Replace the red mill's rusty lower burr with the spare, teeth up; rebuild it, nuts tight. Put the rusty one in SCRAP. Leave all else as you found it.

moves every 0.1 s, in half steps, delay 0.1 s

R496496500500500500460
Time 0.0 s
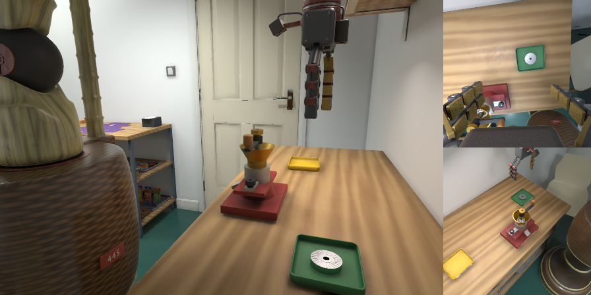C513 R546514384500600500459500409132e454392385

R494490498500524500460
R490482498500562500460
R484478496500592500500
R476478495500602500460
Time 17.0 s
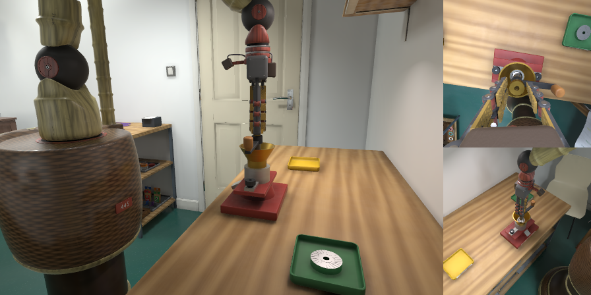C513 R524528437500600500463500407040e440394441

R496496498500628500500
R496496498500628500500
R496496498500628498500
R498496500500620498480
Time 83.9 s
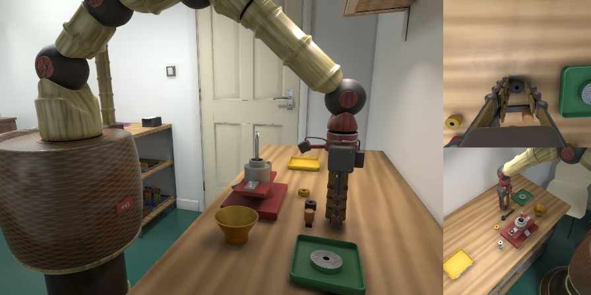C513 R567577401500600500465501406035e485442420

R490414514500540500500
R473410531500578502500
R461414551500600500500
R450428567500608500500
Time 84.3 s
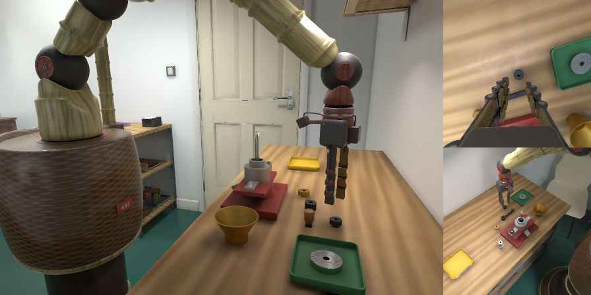C513 R563560407501600500428501430035e478429425

R442442581500610502500
R438454585502610502500
R436464589502610502500
R436468589502610500500
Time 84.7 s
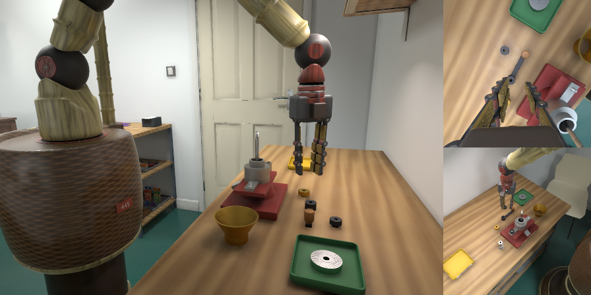C513 R551551424501600500400501499035e468416434

R436474591502610502500
R436478591502610502500
R434486591502608502500
R436492587500604500500
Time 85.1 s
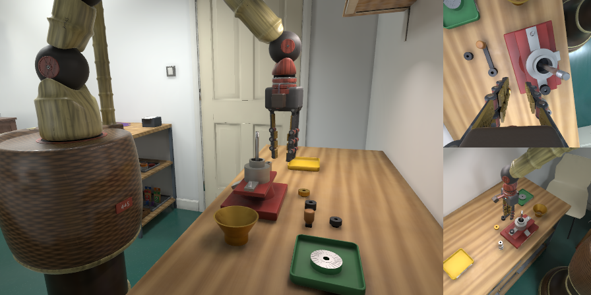C513 R539547442501600500427501569035e459407443

R446500573500586500500
R461506553502566500500
R479508528502540500500
R492508510502518502500
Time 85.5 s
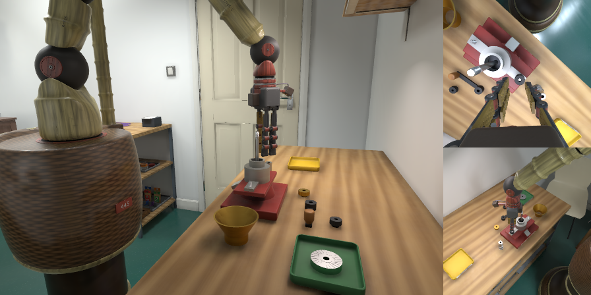C513 R531548454501600499468501595035e455405448

R496506500
hold
hold
hold
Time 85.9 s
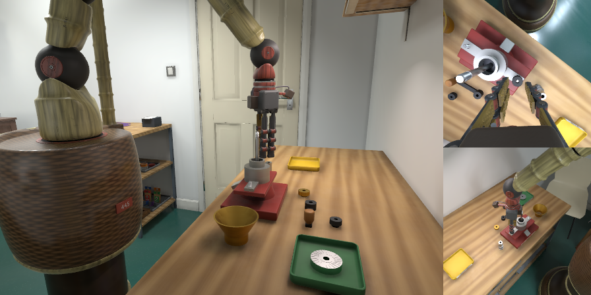C513 R530549454500600500470500595035e455406448

hold
R496514500
R496532500
R496540498
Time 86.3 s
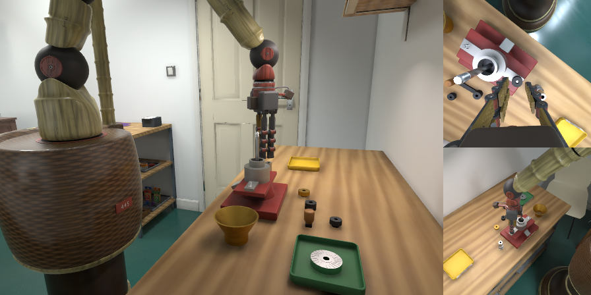C513 R530552454500600500469500595035e457407449

R498534498500502498480
R498520498
R496508500
hold
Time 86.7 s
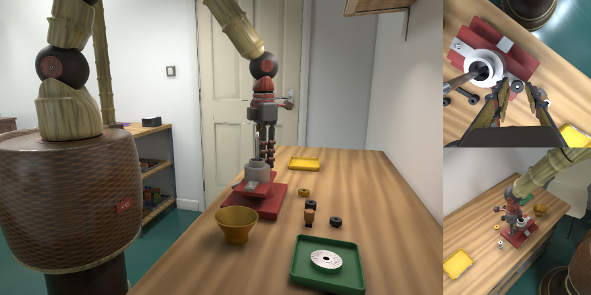C513 R530558454501600500470500595034e460410449

hold
hold
hold
hold
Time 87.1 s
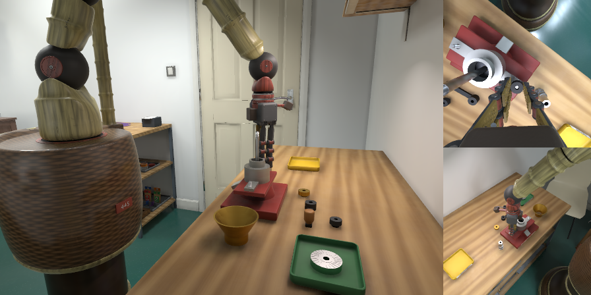C513 R530558454501600500470500596025e460410449

hold
R498496498500450500500
R498496498500400500500
R498496498500372500500
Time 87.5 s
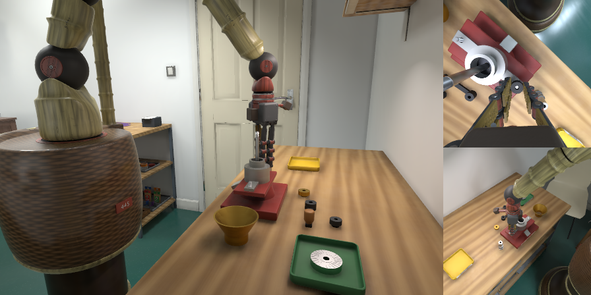C513 R530558454501600500442500581024e460410449

R498496498500370500500
R498496498500372500500
R498496498500372500500
R498496498500372500500
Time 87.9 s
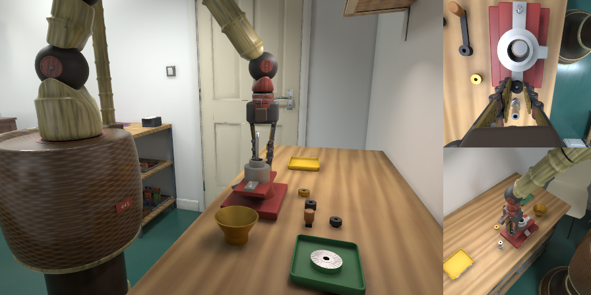C513 R530558454501600500400501505024e459410449

R498496500500372500500
R498496500500372500500
R498496500500372500500
R498496500500370500500
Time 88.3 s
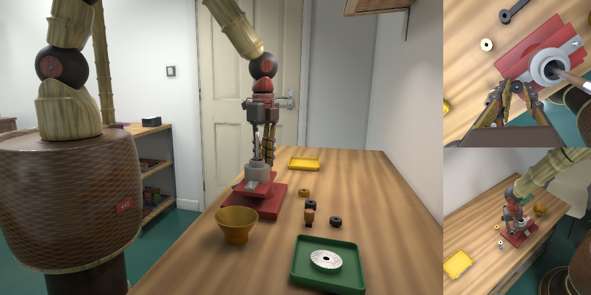C513 R530558454501600500434501425024e459410449

R498496500500370500500
R498496500500372500500
R498496500500372500500
R496496500500372500500
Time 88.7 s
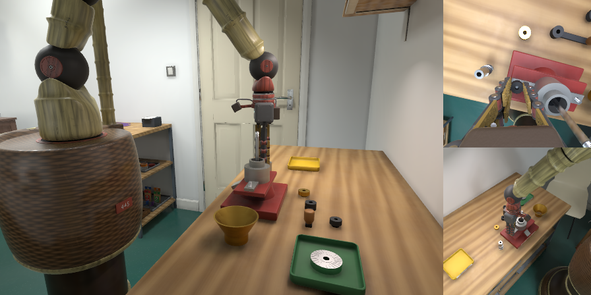C513 R530558454500600500517500401024e460410448

R496496500500372500500
R496496500500372500500
R496496498500370498500
R496496498500370498500
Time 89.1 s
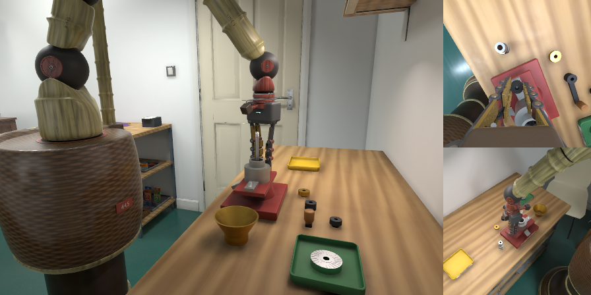C513 R530558454500600500588500452024e460410449

R496496498500372498500
R496496498498372500500
R496496498498372498500
R496496498500372498500
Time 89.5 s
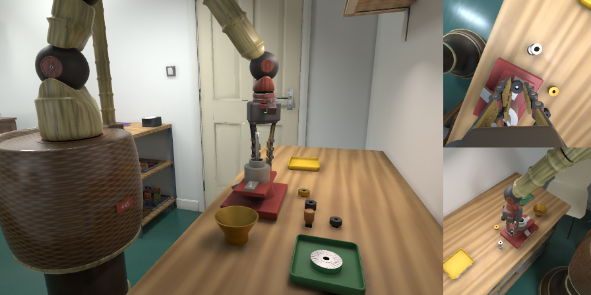C513 R530558454500600500592500538024e459410449

R496496498500372500500
R496496498500372500500
R498496498500380500510
R498496498500420500500
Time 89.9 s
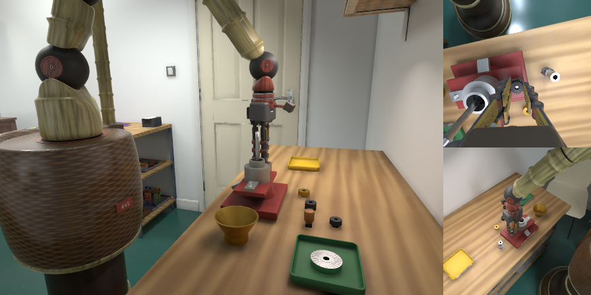C513 R530558454500600500522500598024e459410449

hold
hold
hold
hold
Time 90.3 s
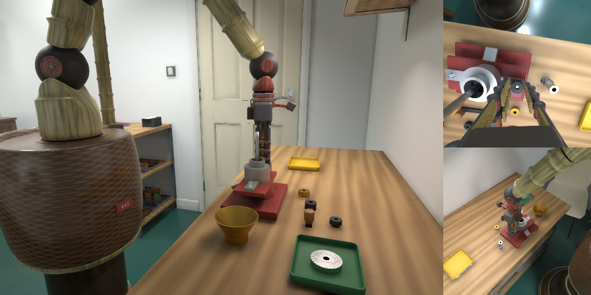C513 R530558454500600500515500599034e460410449

R496496500500508500500
R496496500500550500500
R498496500500596498500
R498496498500622498500
